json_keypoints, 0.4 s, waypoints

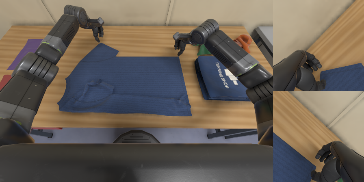R 597 -242 886, 2 0 -100, 100 10 2, 33, tips 15 24 124, 21 72 125, 4 72 125, -12 73 122, -28 75 109. L 710 231 885, 2 0 -100, -98 20 -2, 33, tips 15 -24 124, 21 -71 125, 4 -72 125, -12 -72 122, -28 -75 109. Base. Head 0 60. Camera 76 0 1374, 47 0 -89, 0 -100 0
{"right": {"points": [594.7, -242.1, 1005.9, 570.4, -244.1, 885.4, 623.1, -239.0, 886.3], "thumb": [15.4, 23.8, 124.2], "index": [21.1, 71.5, 125.0], "middle": [3.8, 71.9, 125.1], "ring": [-12.3, 72.6, 121.9], "little": [-27.8, 74.6, 109.1]}, "left": {"points": [707.6, 230.5, 1004.6, 684.4, 236.2, 884.1, 736.1, 225.5, 885.2], "thumb": [15.2, -23.6, 124.3], "index": [20.9, -71.1, 125.4], "middle": [4.2, -71.8, 125.3], "ring": [-12.2, -72.2, 121.8], "little": [-28.0, -74.7, 109.1]}, "base": [0.0, 0.0, 0.000], "head": [0.001, 1.051]}

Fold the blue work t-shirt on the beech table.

{"right": {"points": [595.2, -244.5, 989.4, 571.6, -240.6, 868.9, 623.7, -248.9, 870.0], "thumb": [15.4, 21.9, 124.2], "index": [21.1, 71.4, 125.0], "middle": [3.8, 71.3, 125.1], "ring": [-12.3, 71.8, 122.0], "little": [-27.8, 73.8, 109.1]}, "left": {"points": [714.6, 238.6, 987.5, 691.4, 241.4, 866.9, 743.9, 237.0, 868.2], "thumb": [15.1, -22.0, 124.3], "index": [21.1, -70.5, 125.4], "middle": [4.2, -70.8, 125.3], "ring": [-12.2, -72.0, 121.8], "little": [-28.0, -73.9, 109.1]}, "base": [0.2, 0.1, 0.000]}
